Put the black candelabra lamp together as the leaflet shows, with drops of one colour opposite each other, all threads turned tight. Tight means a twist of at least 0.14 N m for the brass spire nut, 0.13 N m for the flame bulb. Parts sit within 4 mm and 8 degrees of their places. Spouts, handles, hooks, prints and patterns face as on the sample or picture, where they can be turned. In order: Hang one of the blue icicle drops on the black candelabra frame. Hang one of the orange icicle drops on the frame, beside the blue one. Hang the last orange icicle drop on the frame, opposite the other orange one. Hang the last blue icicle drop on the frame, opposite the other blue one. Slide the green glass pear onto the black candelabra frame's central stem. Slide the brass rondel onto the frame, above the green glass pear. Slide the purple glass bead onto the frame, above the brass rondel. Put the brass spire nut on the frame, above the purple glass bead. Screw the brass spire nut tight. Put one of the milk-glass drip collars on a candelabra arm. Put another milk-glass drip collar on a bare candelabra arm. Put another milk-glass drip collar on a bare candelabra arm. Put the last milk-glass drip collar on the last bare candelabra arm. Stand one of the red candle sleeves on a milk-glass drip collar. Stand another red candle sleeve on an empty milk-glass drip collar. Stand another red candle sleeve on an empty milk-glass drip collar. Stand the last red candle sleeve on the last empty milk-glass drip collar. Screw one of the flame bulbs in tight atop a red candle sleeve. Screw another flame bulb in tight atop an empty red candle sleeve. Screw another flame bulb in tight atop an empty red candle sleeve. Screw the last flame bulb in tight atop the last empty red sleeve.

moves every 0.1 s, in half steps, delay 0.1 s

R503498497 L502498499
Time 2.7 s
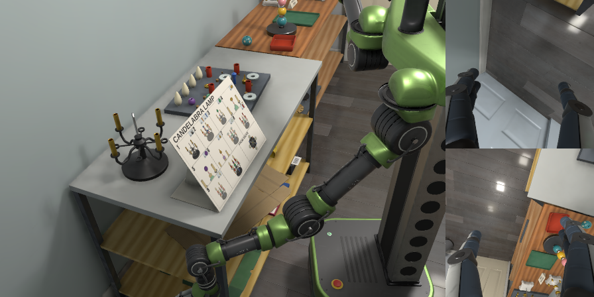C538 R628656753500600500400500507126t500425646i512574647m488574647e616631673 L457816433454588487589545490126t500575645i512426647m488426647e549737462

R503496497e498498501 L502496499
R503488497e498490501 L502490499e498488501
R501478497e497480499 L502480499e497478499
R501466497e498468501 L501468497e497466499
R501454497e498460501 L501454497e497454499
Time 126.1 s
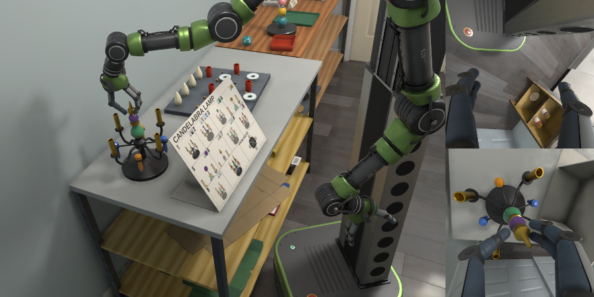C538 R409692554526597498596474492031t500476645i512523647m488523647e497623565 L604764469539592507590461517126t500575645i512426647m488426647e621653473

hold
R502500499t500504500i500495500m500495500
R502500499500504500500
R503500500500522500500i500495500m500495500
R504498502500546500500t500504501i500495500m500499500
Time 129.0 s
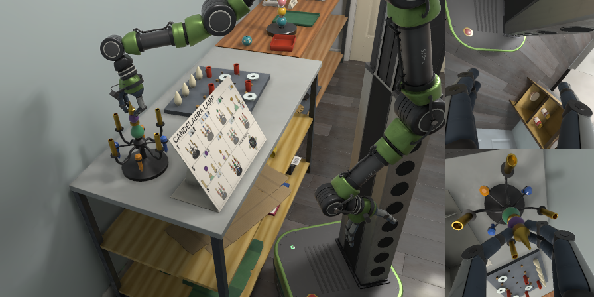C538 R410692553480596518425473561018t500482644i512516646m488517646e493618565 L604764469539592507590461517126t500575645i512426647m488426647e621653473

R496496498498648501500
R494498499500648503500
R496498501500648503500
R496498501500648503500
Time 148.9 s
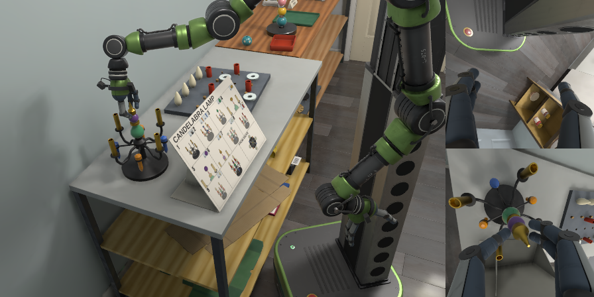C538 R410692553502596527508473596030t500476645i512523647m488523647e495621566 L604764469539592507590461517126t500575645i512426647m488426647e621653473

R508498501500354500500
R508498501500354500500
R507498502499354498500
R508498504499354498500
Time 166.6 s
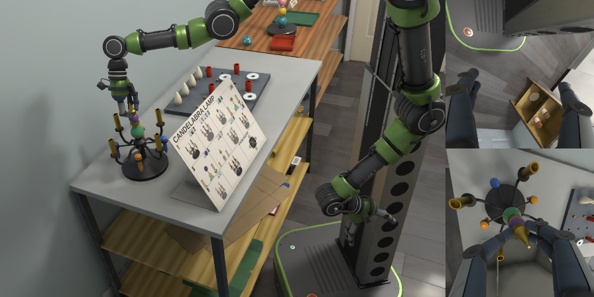C538 R410693553506597525519474595017t500482644i512516646m488516646e495621566 L604764469539592507590461517126t500575645i512426647m488426647e621653473

R502494499501526502500
hold
hold
R504498499500500500500
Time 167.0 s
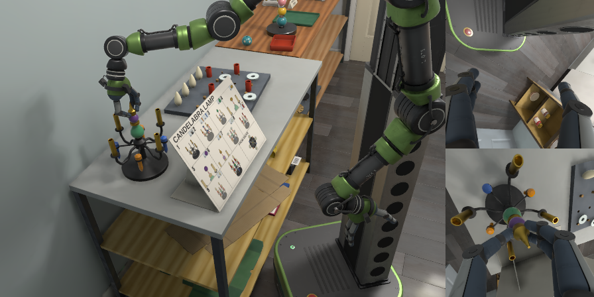C538 R409693553513597522546475585017t500483644i512516646m488516646e496622566 L604764469539592507590461517126t500575645i512426647m488426647e621653473

hold
hold
hold
hold
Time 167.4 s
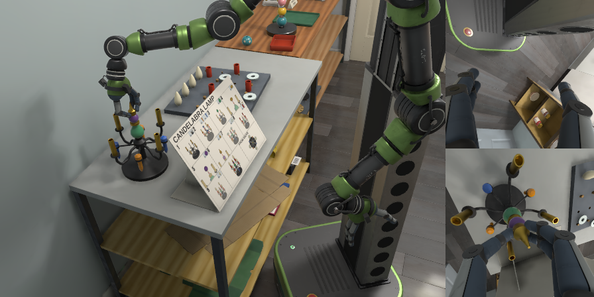C538 R409693553513597522545475586018t500482644i512517646m488517646e496622566 L604764469539592507590461517126t500575645i512426647m488426647e621653473

Rt500521491i500483493m500482492
Rt500506498i500495498m500494498
Rt500499500i500501500m500501500
Rt500498500i500502500m500502500
Rt500497500i500503500m500503500
Rt500496500i500504500m500505500
Rt500492500i500508500m500507500
Rt500495500i500508500
Rt500497501i500505501
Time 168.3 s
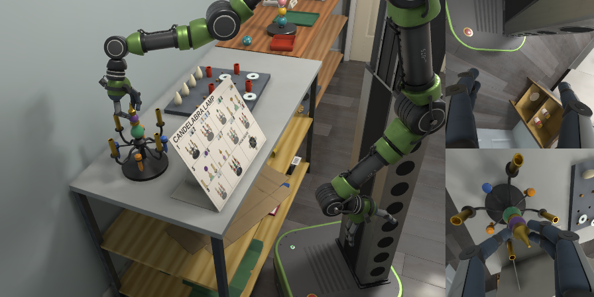C538 R410693553513597522546475585029t500476645i512522646m488523646e496622566 L604764469539592507590461517126t500575645i512426647m488426647e621653473

Rt500499501
hold
R501496502500498500500i500499500
R503496500500490500500
R504498499500470500500
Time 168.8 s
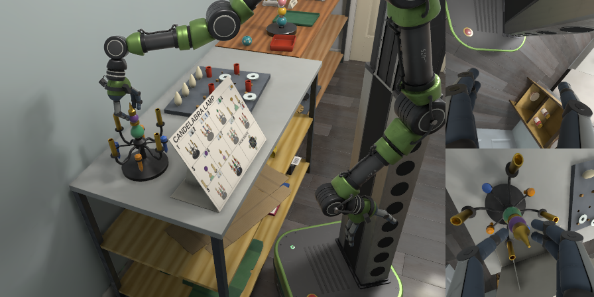C538 R409693553513597522545475585037t500473646i512527647m488526647e496622566 L604764469539592507590461517126t500575645i512426647m488426647e621653473

R506498498500444500500
R507498499500408500500
R509498498500380500500
R510498500500362500500
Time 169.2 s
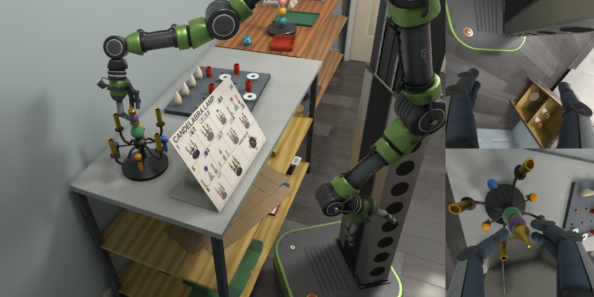C538 R410693553506597525520474594037t500473646i512526647m488526647e495621566 L604764469539592507590461517126t500575645i512426647m488426647e621653473

R510496500500354500500
R508496501500352500500
R510496503499350498500
R508488504499350498500
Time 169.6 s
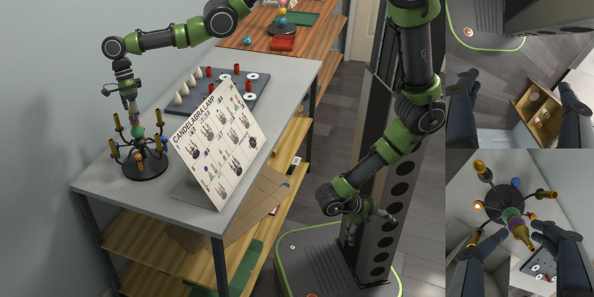C538 R410693553485596522446473580037t500473646i512526647m488526647e494619565 L604764469539592507590461517126t500575645i512426647m488426647e621653473

R508480504500350497500
R507474505502352499500
R505474506502352499500
R505474506500352497500
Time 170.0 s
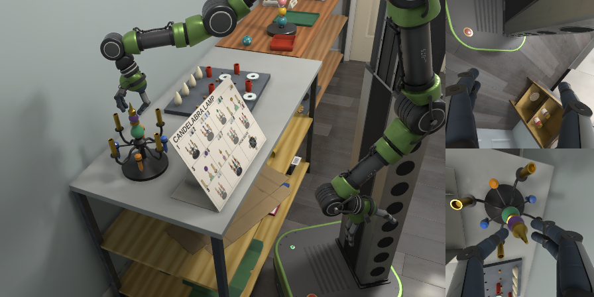C538 R410690554474596504404473511037t500473646i512526647m488526647e493619565 L604764469539592507590461517126t500575645i512426647m488426647e621653473

R504474505500352497500
R502474506500350497500
R499472506502350499500
R498472504502350499500
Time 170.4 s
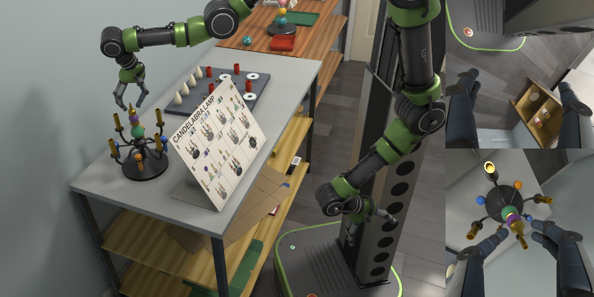C538 R410686554480596483429474435037t500473646i512526647m488526647e494620564 L604764469539592507590461517126t500575645i512426647m488426647e621653473

R498472501502350499500
R498474501502350499500
R498474501503356500500
R498474501503380500500
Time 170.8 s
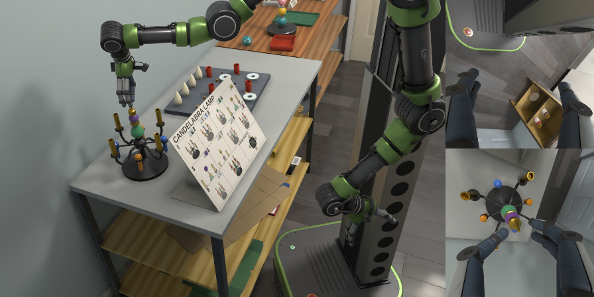C538 R410682554501596474503474404037t500473646i512526647m488526647e496622564 L604764469539592507590461517126t500575645i512426647m488426647e621653473

R498474501503410500500
R500480500500446500500
hold
R503496500
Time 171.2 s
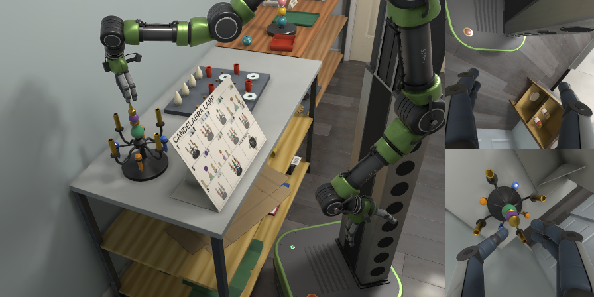C538 R410678554515597480556475421037t500473646i512526647m488526647e497623564 L604764469539592507590461517126t500575645i512426647m488426647e621653473

hold
hold
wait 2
R503500500
R503502500
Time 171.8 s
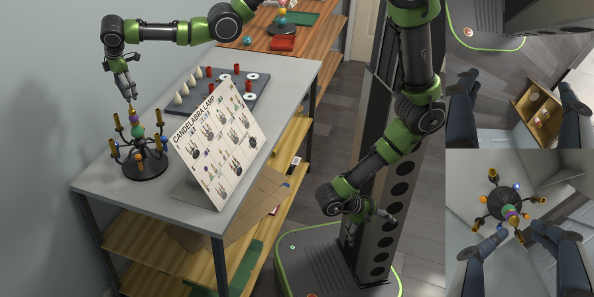C538 R410678554516597480558474423037t500473646i512526647m488526647e497623564 L604764469539592507590461517126t500575645i512426647m488426647e621653473

hold
hold
hold
R503496500
R503488500e499486498 L502490499e499490498
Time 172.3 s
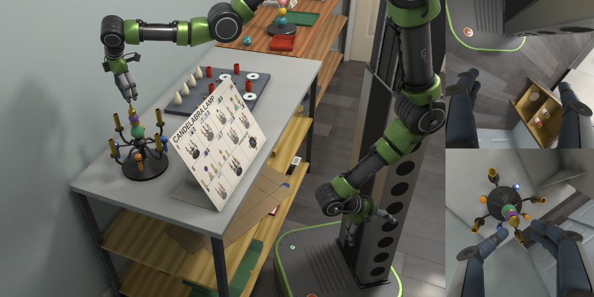C538 R410678554516597480558474423037t500473646i512526647m488526647e497623564 L604764469539592507590461517126t500575645i512426647m488426647e621653473

R502474499e499474498 L502476499e499476498
R502464499e499464498 L503466500e499466498
R503468500e499466498 L501470502e497470500
hold
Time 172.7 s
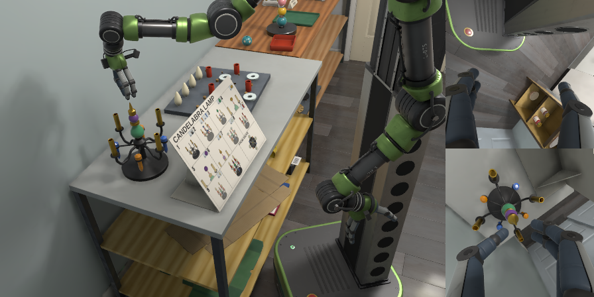C538 R409674554516597480558474423037t500473646i512526647m488526647e497620564 L604760469539592507590461517126t500575645i512426647m488426647e621650473

hold
hold
hold
R514508524503510500500t500493500i500506500m500506500
R528518552504520502500t500485500i500515500m500515500
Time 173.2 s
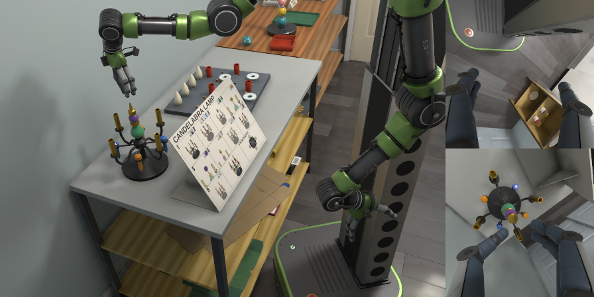C538 R409673554516597480558474423037t500473646i512526647m488526647e497618564 L604759469539592507590461517126t500575645i512426647m488426647e621648472

R543532583506532501500t500478500i500522500m500522500
R551540600506540501500
R555546609506544501500
R559550611507546499500
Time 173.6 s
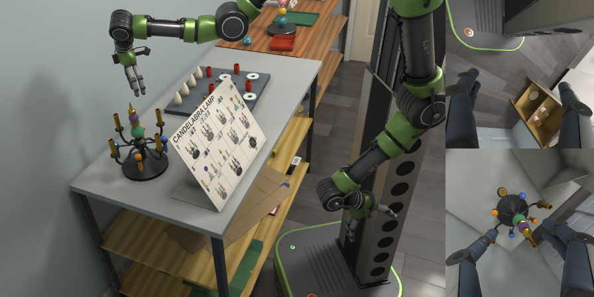C538 R415678565512597480546477414075t500453646i512545647m488545647e502625569 L604759469539592507590461517126t500575645i512426647m488426647e621648472

R563550609507546499500
R564552605507546499500
R568552599508546501500
R571554597507546499500
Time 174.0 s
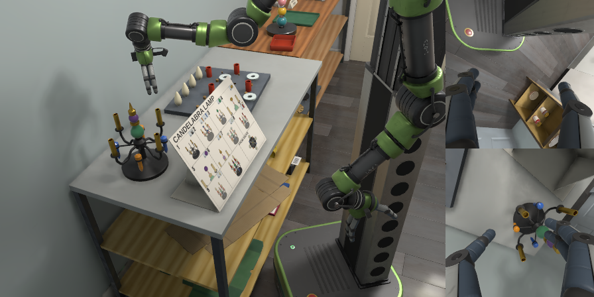C538 R426687586506598481519480404082t500450646i512549647m488549647e511633576 L604759469539592507590461517126t500575645i512426647m488426647e621648472

R576556593509546498500
R576558590509546498500
R580558585509546498500
R580556579507546499500
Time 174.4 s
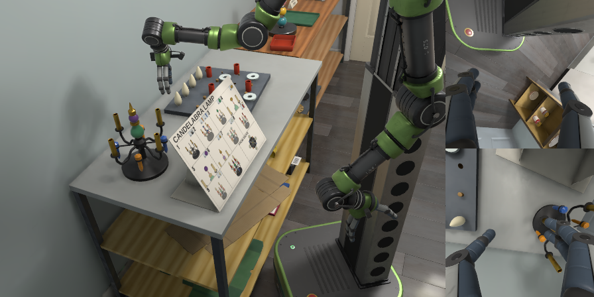C538 R438697601502599484492485401082t500450646i512549647m488549647e520639581 L604759469539592507590461517126t500575645i512426647m488426647e621648472

R582554575507546499500
R584552571507546499500
R586552567508546497500
R588554563508546497500
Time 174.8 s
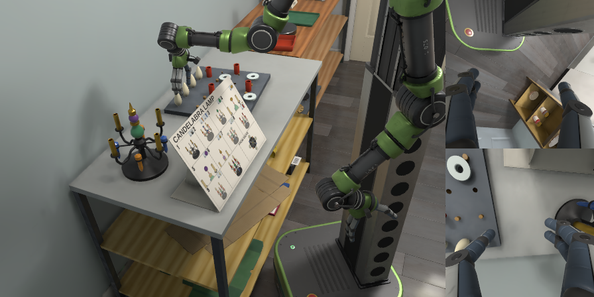C538 R451706614498599488466488407082t500450646i512549647m488549647e529643584 L604759469539592507590461517126t500575645i512426647m488426647e621648472

R589554558508546497500
R590552553508546497500
R591550548508546497500
R590548543508546497500
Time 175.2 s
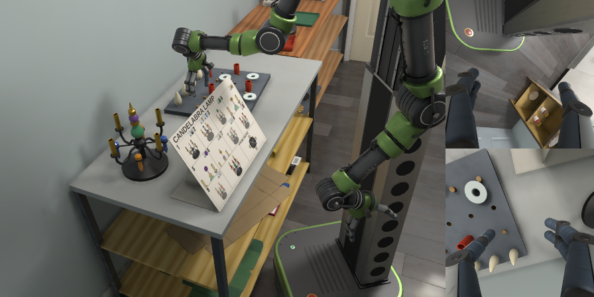C538 R465716624498600493443493419082t500450646i512549647m488549647e536647586 L604759469539592507590461517126t500575645i512426647m488426647e621648472

R589548539508546497500
R591548538506546495500
R591548535506546495500
R587546533505546496500
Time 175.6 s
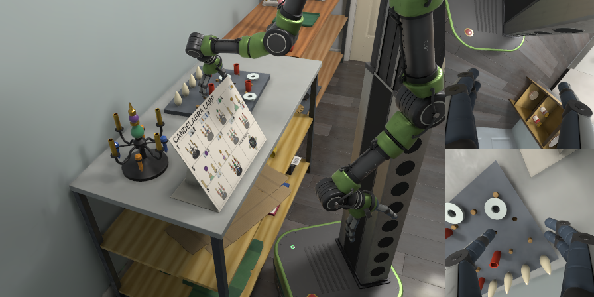C538 R478723630498600496425496434082t500450646i512549647m488549647e543649587 L604759469539592507590461517126t500575645i512426647m488426647e620648472

R575538527506540498500
R560530521506530498500
R538518513503518498500
hold
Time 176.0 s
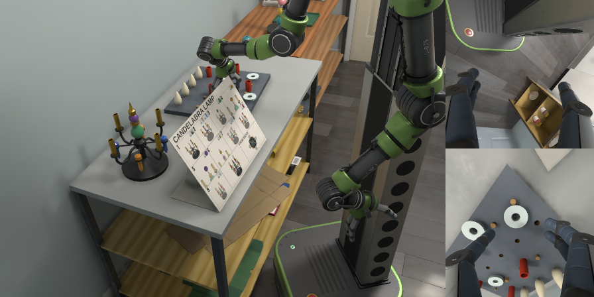C538 R492730636499600500411499455082t500450646i512549647m488549647e548650587 L604759469539592507590461517126t500575645i512426647m488426647e620648472

hold
L502500499
hold
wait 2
R503524498501500502500t500504500i500496500m500496500
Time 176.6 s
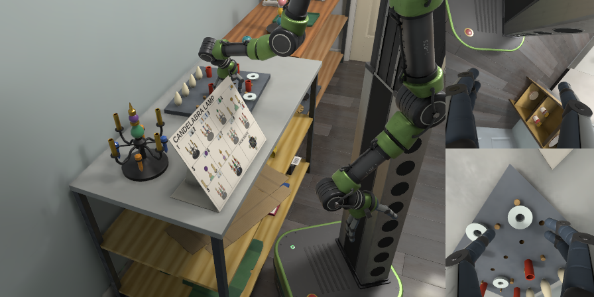C538 R493731636500600500410500457082t500450646i512549647m488549647e549650587 L604759469539592507590461517126t500575645i512426647m488426647e621648472

R503550498t500505500m500495500
R503572498i500495500m500495500
R502574499t500505500i500495500m500495500
R502562499t500505500i500495500m500495500
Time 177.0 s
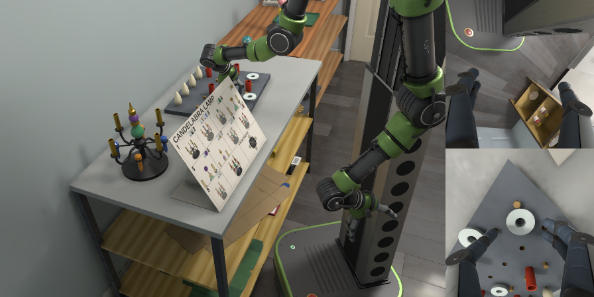C538 R493739636500600500410500456073t500454646i512545647m488544647e547650588 L604759469539592507590461517126t500575645i512426647m488426647e621648472

R502544499t500505500i500495500m500495500
R502524499t500505500i500495500m500495500
Rt500505500i500495500m500495500
Rt500505500i500495500m500495500
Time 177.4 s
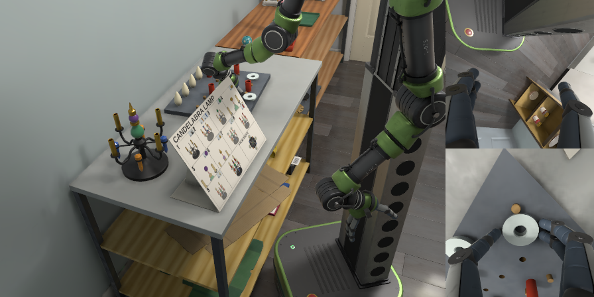C538 R493747636500600500410500456062t500460646i512539647m488539647e543648591 L604759469539592507590461517126t500575645i512426647m488426647e621648472

Rt500505500i500495500m500495500
Rt500505500i500495500m500495500
R502498499t500500499i500495500m500499500
Rt500504499i500498499m500498499
Rt500508498i500495499m500495499
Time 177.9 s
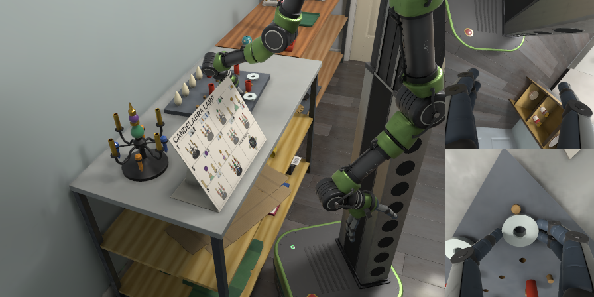C538 R493747636500600500410500457054t500464646i512535647m488535647e542648591 L604759469539592507590461517126t500575645i512426647m488426647e621648472

Rt500512498i500493499m500493499
hold
Ri500492499m500492499
Rm500491499
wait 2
R500498500
hold
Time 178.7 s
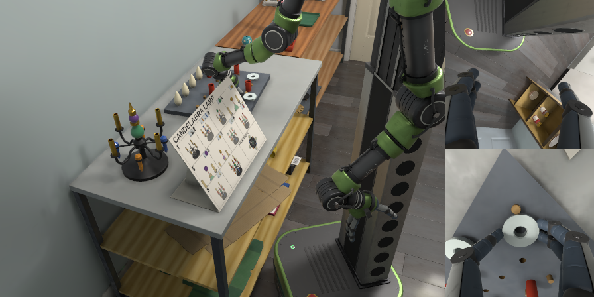C538 R493747636500600500410500457052t500466645i512535647m488535646e543648591 L604759469539592507590461517126t500575645i512426647m488426647e621648472

hold
hold
R502468499
R502434499
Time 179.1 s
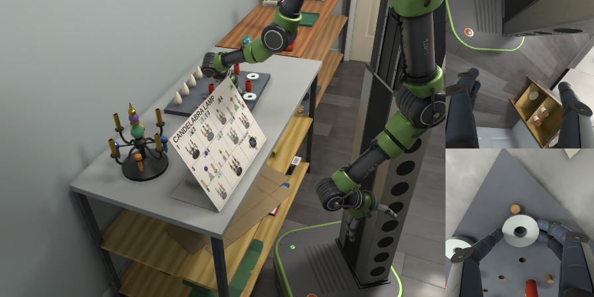C538 R493747636500600500410500457052t500466645i512535647m488535646e542648591 L604759469539592507590461517126t500575645i512426647m488426647e621648472

R502398499
R503378498
R499364496
R494364492
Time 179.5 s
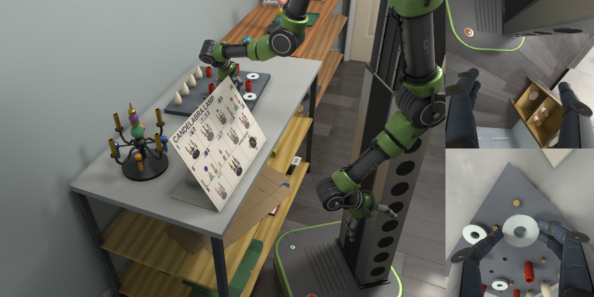C538 R493731636499600501410500457052t500466645i512535647m488535646e548650587 L604759469539592507590461517126t500575645i512426647m488426647e621648472

R479380483499492498500
R467402475499482498500
R458430469499470498500
R453452466500462500500
